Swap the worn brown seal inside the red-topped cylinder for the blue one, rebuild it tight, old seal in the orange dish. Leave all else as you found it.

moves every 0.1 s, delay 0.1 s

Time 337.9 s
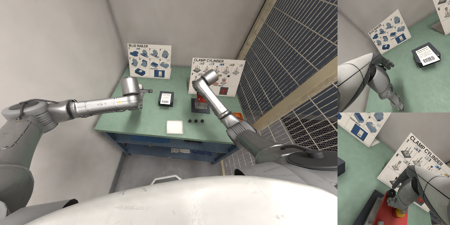C555 R560651413502600499499501600017t515527634i516574635m507547580r489543571e591617307 L459633374500600500518500402104t509510633i525388635m506387635r489387631e387578300

R500497499500443502500t501504500i500496500
R500497499500449502500i500496500
R500496499500460503500t501503500i500496500
R499497499499481502500t500499500i500498500
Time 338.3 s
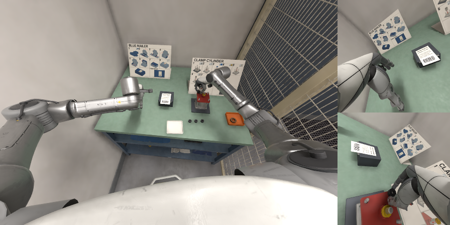C555 R560651413502600500427501568012t515531634i517571635m507547580r489543571e605603314 L458633374500600500518500402104t509510633i525388635m506387635r489387631e387578300

R499497499499506501500t500505499i501494499m499500499r500500499
R499498498500529501500t501511497i502489496m500500497r500500497e497519486
R499498498501545501500t501513497i501489497m500500496
R499498498501554500500t501513496i501488496r500500497
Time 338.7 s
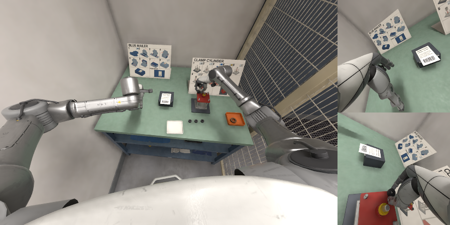C555 R560651413501600499428501570010t515532634i517569635m507547578r489543570e605603313 L459634373500600500518500402104t509510633i525388635m506387635r489387631e387578299

R498498499501557500500t501514496i502486496m500500497r500500497
R498498500501557499500t501514496i502485495m500500497r500500497
R498498500501558499500t501514496m500500497r500500497
R498497500501558498500t501515496m500500497r500501497
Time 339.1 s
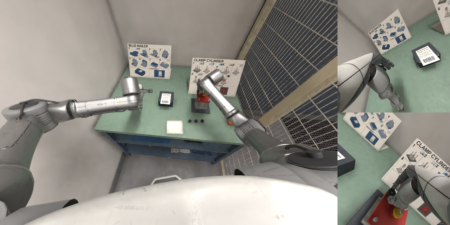C555 R560651413499600499510501599009t516532634i517568635m507547574r489543565e588618307 L459633374500600500518500402104t509510633i525388635m506387635r489387631e387578300

R498497500500558498500t501515495i502487496m500500497r500501497
R498497500500551498500t500508498i501493498m500500499r500500499
R498497500500540498500t500501500i500501500m500500502r500499502
R498497499500519498500t500500499
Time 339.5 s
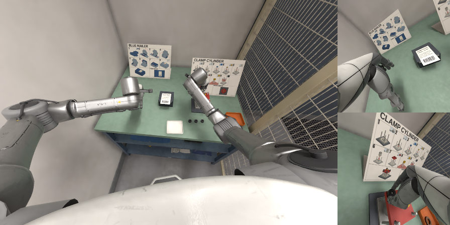C555 R560651413498600499572502569010t515531634i517568635m507547571r489544563e571618312 L459634374500600500518500402104t509510633i525388635m506387635r489387631e388578300

R499497499500494498500t500500499i500501500
R501499499500472499500t500499500
R501499498500455500500i500501500e543508483
R501499498500446501500t500498501
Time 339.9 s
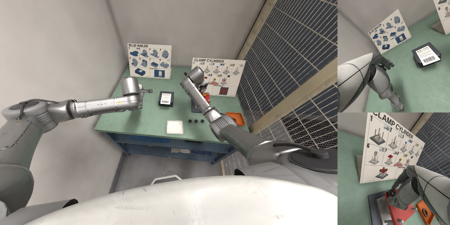C555 R560651413500600499571500570013t515530633i516570635m507547573r489543565e571618312 L459634373500600500518500402104t509510633i525388635m506387635r489387631e388578299

R501499498500443501500t500499500
R500499499500443501500t500499500i500501500m500500502r500500501
R500498499500443502500t500499500i500501500r500500503
R500498499500442502500t501503500i500498500m499500507r500500506
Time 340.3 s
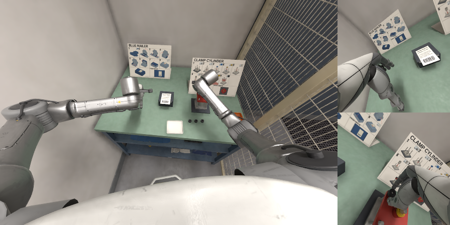C555 R559651413502600499499501600015t515528634i517572635m507547574r489543565e592617307 L459633374500600500518500402104t509510633i525388635m506387635r489387631e387578300

R500497499500443502500t501504500i500497500
R501497499500449502500t501504500i500496500
R501496500500461503500t500499500i500496500
Rt500504499i500495499m500500499
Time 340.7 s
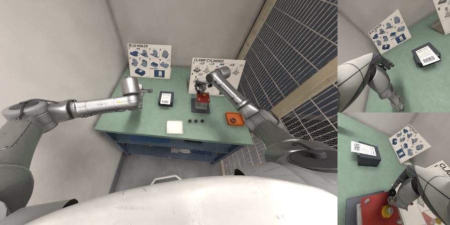C555 R560651413502600500422501563012t515531634i517571636m506547580r489543571e605600316 L458633374500600500518500402104t509510633i525388635m506387635r489387631e387578300

R499497499500506501500t501511497i502489496m500500497r500500497
R499498498500528500500t501517495i502485494m500500496
R499498497500545501500t501516495i502486495r500500497
R498497497500554501500t501516496i502485496m500500497r500500497
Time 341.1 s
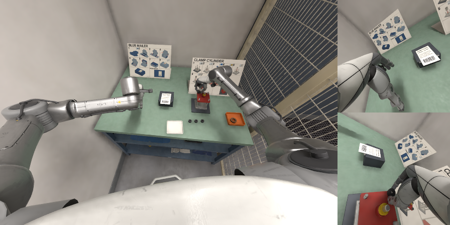C555 R560651413501600500428501570010t516532634i517568635m507547578r489543569e606602313 L459633373500600500518500402104t509510633i525388635m506387635r489387631e387578299

R497497498501557500500t501515496m500500497r500500497e463535488
R497497499501557499500t501514496m500500497r500500497
R497497500501558499500t501514496m500500497r500501497
R497497500501558498500t501514496m500500497r500501497
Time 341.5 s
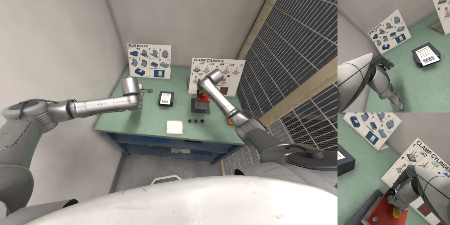C555 R560651413499600499500501600009t516533634i517569635m507547574r490543565e594616307 L458633373500600500518500402104t509510633i525388635m506387635r489387631e387578300

R497497500501557498500t501516495m500500497r500501497
R497497500500551498500t500508498i501493498m500500499r500500499e448490525
R497497500500540498500t500501500i500501500m500500502r500499502
Rt500500499
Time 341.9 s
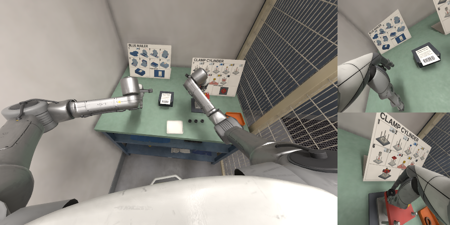C555 R560651413499600500572501569010t515531634i517568635m507548570r489545561e572618313 L459633374500600500518500402104t509510633i525388635m506387635r489387631e388578300

R498497500500495499500t500500499i500501500
R500498499500472499500t500499500
R501499498500455500500i500501500
R501499498500446500500t500497500i500502499e552501483
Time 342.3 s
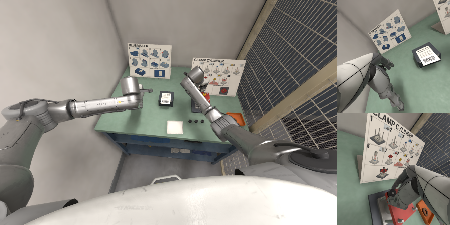C555 R560650413500600499571500570013t515530634i517571635m507547573r489544564e572617312 L459633373500600500518500402104t509510633i525388635m506387635r489387631e388577299

R501499498500443501500t500498500i500502500
R501499499500443501500m500500501r500500501
R500498499500443502500i500501500m500500502r500500504
R500498499500442502500t500503500i499498500m500500507r500500507
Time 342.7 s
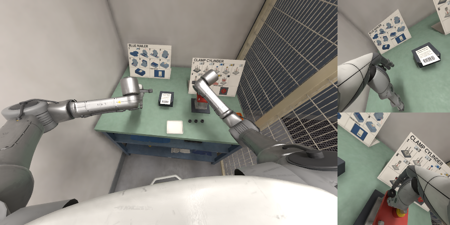C555 R559651413502600499499501600016t515528634i517573635m507547573r489544564e593616308 L459633374500600500518500402104t509510633i525388635m506387635r489387631e387578300

R501498499500443502500t501504500i500496500
R502497499500450502500t501504500i500496500
R501496500500461503500t500503500i500495500
Rt501503501i499500500
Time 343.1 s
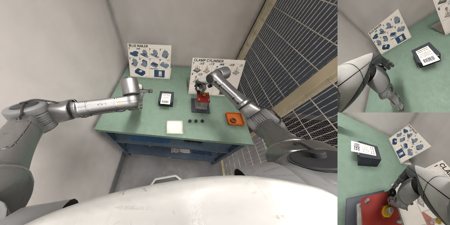C555 R560651413502600500427502569012t515531634i516571636m507547580r489544571e607601314 L458633374500600500518500402104t509510633i525388635m506387635r489387631e387578300

R499496499500505501500t500502500i500496499
R499497498500529500500t501509497i502491497m500500498r500500498
R499498498500545500500t501515495i502485495m500500496r500500497e491529480
R499498498500554501500t501516495i502484495r500500497
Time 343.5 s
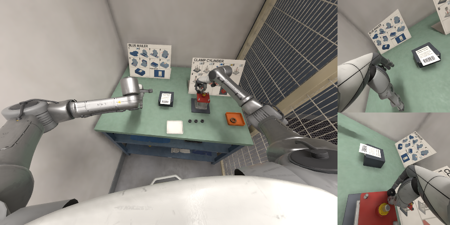C555 R560651413501600500428501570010t515532634i516569635m507548579r489544570e608601313 L459634373500600500518500402104t509510633i525388635m506387635r489387631e387578299

R498498499501557500500t501516495i502483495m500500497r500500497
R498498499501558499500t501515495m500500497r500500497
R498498499501557499500t501516495m500500497r500500497
R498498500501557499500t501516495m500500497r500501497
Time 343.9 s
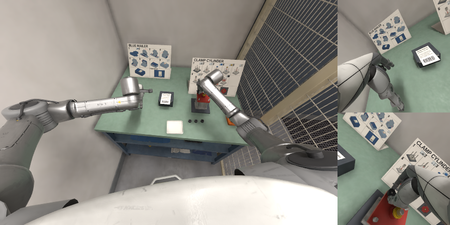C555 R560651413499600499501501600009t516532634i516568635m507548575r489544566e595615307 L459633374500600500518500402104t509510633i525388635m506387635r489387631e387578300

R498498500500558498500t501517495i503485495m500500497r500501497
R498497500500551498500t500509498i501493498m500500499r500500499
R498497500500540498500t500501500i500501500m500500502r500499502e459487524
R498497499500526498500t500501500
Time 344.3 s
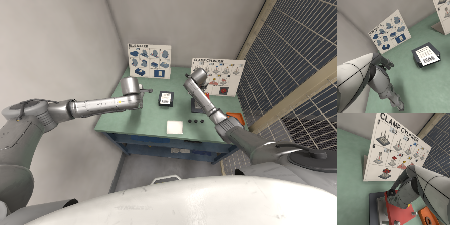C555 R560651413498600500572501569010t515531634i517567635m507548571r489544563e573617313 L459634374500600500518500402104t509510633i525388635m506387635r489387631e388578300

R499498499500512498500t500500499i500501500
hold
Rt500499500i500501500
Rt500498500i500503500
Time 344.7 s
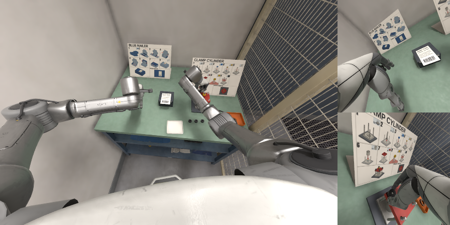C555 R560651413500600500586500551013t515530634i517570635m507548574r489544565e567615316 L459633373500600500518500402104t509510633i525388635m506387635r489387631e388577300

R500499499500494500500t500498500
R500499499500483500500i500503500m500500502r500500502
R500499499499468500500m500499503r500500504
R501498499500454500500m500499504r500500504e544506483
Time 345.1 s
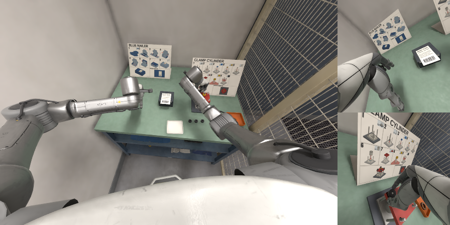C555 R560651413500600500580500560016t515528634i517573635m507548574r489543566e570616315 L459633373500600500518500402104t509510633i525388635m506387635r489387631e388578300

R501499498500446501500m500499503r500500503
R501499497500443501500m499500502r500500502
R500498498500442502500m499500502
R500498499500443502500r500500501
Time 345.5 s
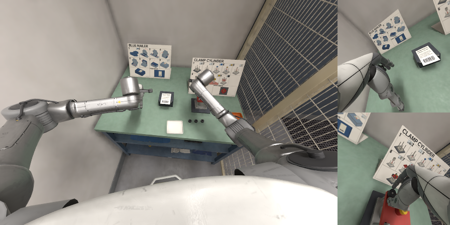C555 R560651413501600499519501598017t515528634i517574635m507547578r489543570e589617308 L459633374500600500518500402104t509510633i525388635m506387635r489387631e387578300

R501498499500443502500t500502501i499497500
R501498499500443502500t500503501i499495500
R501497499500449502500t501504500i500495500
R501496500500461502500t501505500i500494500
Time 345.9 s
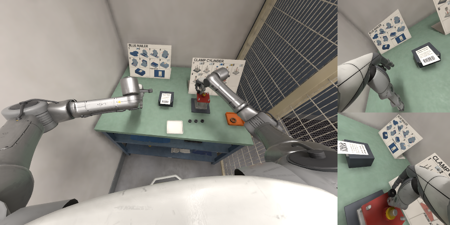C555 R559651413502600499440502580014t515529634i516572636m506546580r489543571e606604312 L459633374500600500518500402104t509510633i525388635m506387635r489387631e387578300

Rt500505499i500495499
R499497499500505502500t501510497i502489496m500501498r500500498
R499498498500528501500t502516495i503484494m500500496r500500497
R499498497500545500500t501517495i502484495r500500497
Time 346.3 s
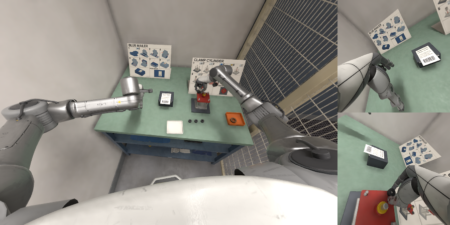C555 R560651413501600500420500559010t515531634i517569635m506547579r489543571e607598316 L459633373500600500518500402104t509510633i525388635m506387635r489387631e387578299

R498497497500554500500t501516495i502484495m500500497r500500497
R497497498501558500500t501516495m500500497r500500497
R497497499502558499500t501515496m500500497r500500497
R497497500501557499500t501515496m500500497r500501497
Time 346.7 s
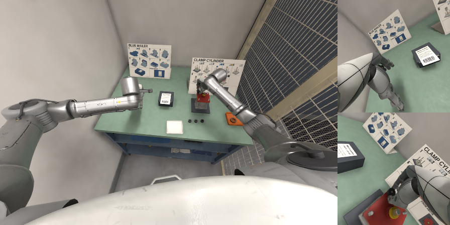C555 R560651413499600498480501598009t516533634i516569635m507547575r489544566e602610308 L458633373500600500518500402104t509510633i525388635m506387635r489387631e387578300

R497497500501557499500t501516495m500500497r500501497
R497497500501558498500t501517495m500500497r500501497
R497497500500552498500t500509498i501492498m500500499r500500499
R497497500500540498500t500501500i500501500m500500502r500499502
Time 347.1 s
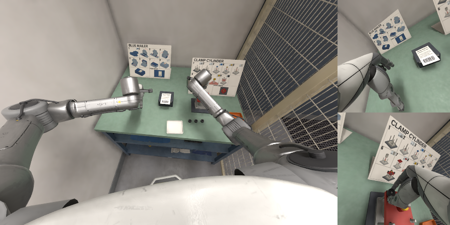C555 R560651413498600500566501575010t515531634i517568635m507547570r489545562e575617313 L459633374500600500518500402104t509510633i525388635m506387635r489387631e387578300

Rt500500499
R499497500500495498500t500500499i500501500
R500497499500472499500t500499500
R501498498500455500500t500499500i500500499e544505483
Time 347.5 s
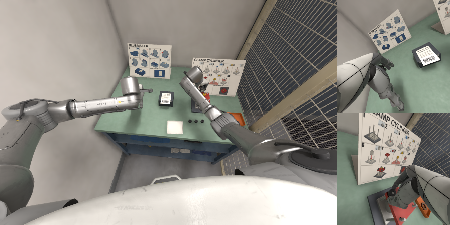C555 R560651413500600500580500560012t515530634i516570635m507547572r489544564e571615315 L459634373500600500518500402104t509510633i525388635m506387635r489387631e388578299

R501499498500446500500t499496500i500503499
R501499498500443501500t499497500i500503500
R500499498500442502500m500500501r500500501
R500499499500443502500m500499503r500500504
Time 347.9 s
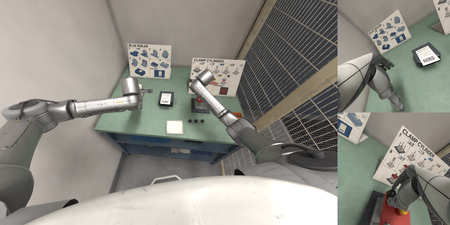C555 R559651413501600499509501600017t515527634i517573635m507547573r489544564e596614308 L459633374500600500518500402104t509510633i525388635m506387635r489387631e387578300

R501499499500443502500t501504500i500498500m500500507r500500507
R501498499500443502500t501505500i500496500
R501496499500450502500t501505500m500501504
R501496500500460502500t501504500i500496500
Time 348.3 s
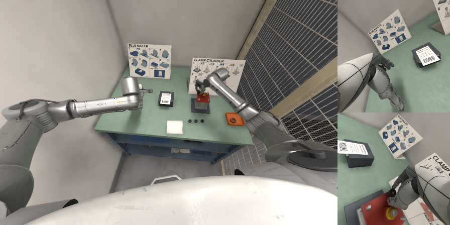C555 R559652413502600499440502580013t515530634i517572635m507547579r489543571e607603312 L459633374500600500518500402104t509510633i525388635m506387635r489387631e387578300

R500496500500480502500t500500499i500499500
R499497499500506502500t500506498i501493498m500500499r500500499
R499498498500529501500t501513496i502488496m500500496r500500497
R499498497500545500500t501517495i502485495
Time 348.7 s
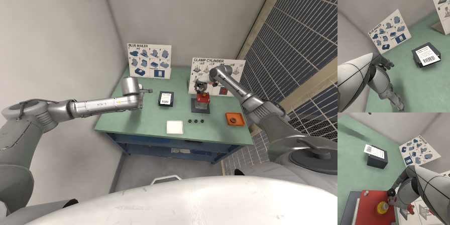C555 R560651413500600500420500560011t515531634i517569635m507547580r489544571e608597316 L459634373500600500518500402104t509510633i525388635m506387635r489387631e387578299

R498498498500554500500t501516496m500500497r500500497
R498497499501557500500t501514496m500500497r500500497
R498497499501557499500t501514496m500500497r500500497
R497498499501557499500t501515496m500500497r500500497
